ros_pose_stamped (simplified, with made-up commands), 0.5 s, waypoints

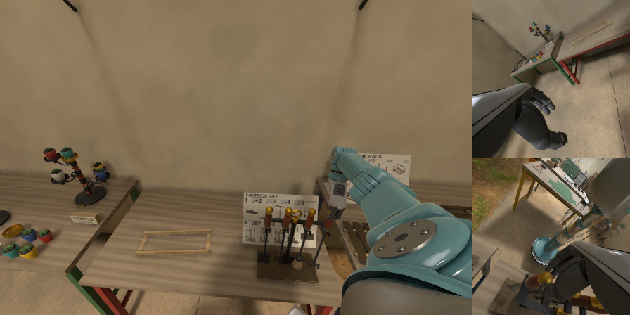R 232 -672 1078, 10 -16 -98, -48 86 -19, 22, tips 15 26 125, 21 65 125, 4 62 126. L 95 420 933, 0 0 -100, -100 0 0, 49, tips 15 -15 124, 21 -79 126, 4 -79 125. Base. Head -41 33. Camera 82 -58 1655, 64 -55 -54, -65 -76 0
right_pose: {position: {x: 0.2318, y: -0.6720, z: 1.0778}, orientation: {x: -0.251, y: 0.963, z: -0.091, w: 0.026}}
right_gripper: {position: 0.0219}
right_thumb: {thumb_x: 0.0150, thumb_y: 0.0265, thumb_z: 0.1247}
right_index: {index_x: 0.0212, index_y: 0.0650, index_z: 0.1252}
right_middle: {middle_x: 0.0044, middle_y: 0.0618, middle_z: 0.1256}
left_pose: {position: {x: 0.0946, y: 0.4195, z: 0.9326}, orientation: {x: 0.708, y: -0.706, z: 0.002, w: 0.001}}
left_gripper: {position: 0.0495}
left_thumb: {thumb_x: 0.0152, thumb_y: -0.0147, thumb_z: 0.1242}
left_index: {index_x: 0.0210, index_y: -0.0791, index_z: 0.1256}
left_middle: {middle_x: 0.0042, middle_y: -0.0792, middle_z: 0.1254}
base: {forward: 0.0000, left: 0.0000, turn_left: 0.000}
head: {pan: -0.707, tilt: 0.568}

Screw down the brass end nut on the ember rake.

right_pose: {position: {x: 0.2325, y: -0.6710, z: 1.0777}, orientation: {x: -0.007, y: 0.995, z: -0.095, w: 0.003}}
right_gripper: {position: 0.0048}
right_thumb: {thumb_x: 0.0159, thumb_y: 0.0393, thumb_z: 0.1218}
right_index: {index_x: 0.0212, index_y: 0.0551, index_z: 0.1232}
right_middle: {middle_x: 0.0044, middle_y: 0.0607, middle_z: 0.1247}
left_pose: {position: {x: 0.0947, y: 0.4196, z: 0.9326}, orientation: {x: 0.708, y: -0.706, z: 0.002, w: 0.001}}
left_thumb: {thumb_x: 0.0153, thumb_y: -0.0142, thumb_z: 0.1242}
left_index: {index_x: 0.0210, index_y: -0.0792, index_z: 0.1255}
left_middle: {middle_x: 0.0042, middle_y: -0.0793, middle_z: 0.1253}
head: {pan: -0.706, tilt: 0.568}
